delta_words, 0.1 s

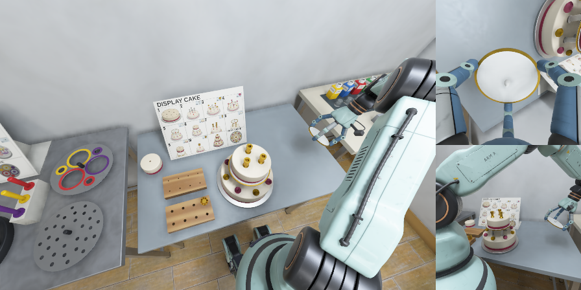R 456 576 452, -44 89 -12, -83 -36 43, 109, tips 0 -64 147, 53 31 147, -54 31 147. Base. Camera 746, 0 82 57, 100 0 0

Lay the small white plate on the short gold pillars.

R left 24 up 45 near 8 tipnear 3 tipleft 10 close 15t500514501i482490500m518490500 B500500500
